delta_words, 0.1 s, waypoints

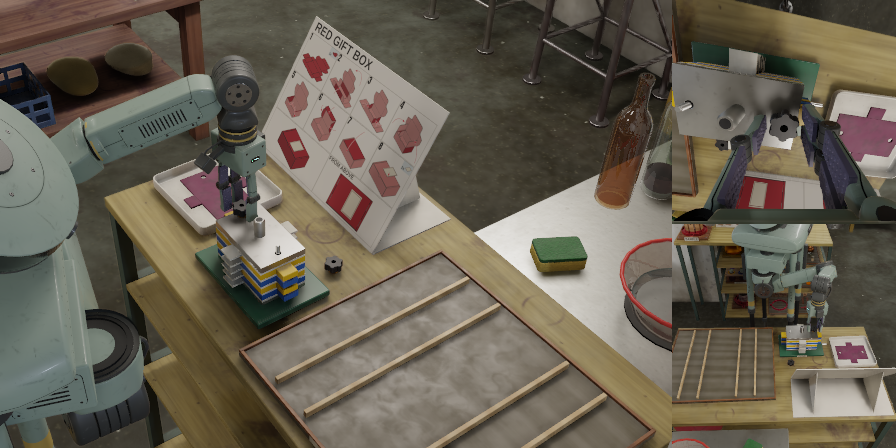R -137 995 1219, 0 100 0, -71 0 71, 41. Base. Camera 1126, 2 65 76, 100 -3 0

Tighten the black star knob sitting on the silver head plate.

R right 0 ccw 38 B500500500
